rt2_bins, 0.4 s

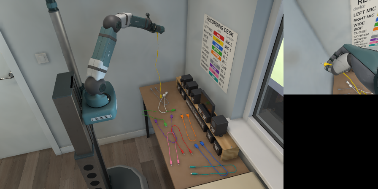R 565 560 606, 0 84 -55, 96 -15 -23, 0, tips 16 36 124, 18 57 125, 7 45 63. Base. Camera 168 -997 1219, 11 79 -60, 97 -21 -9

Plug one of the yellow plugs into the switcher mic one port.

0 136 169 110 128 127 135 255 128 126 129 128 129 129 128 128 128 128 128 128
